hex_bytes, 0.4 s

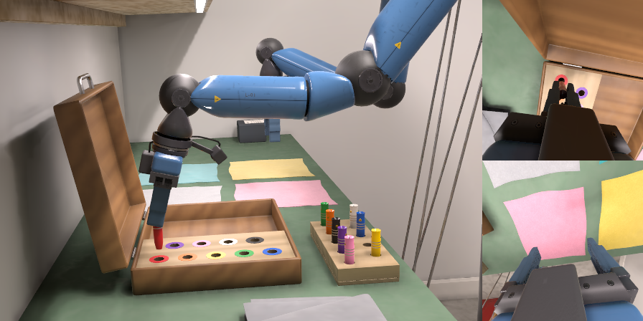R 74 288 1592, 0 100 0, -8 0 100, 94. L -166 324 1004, -26 97 -2, -7 0 100, 16. Base. Camera 449, -1 22 98, 100 4 0

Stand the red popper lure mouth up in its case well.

8008008008008008000007E28018A5800800800DF9800800800
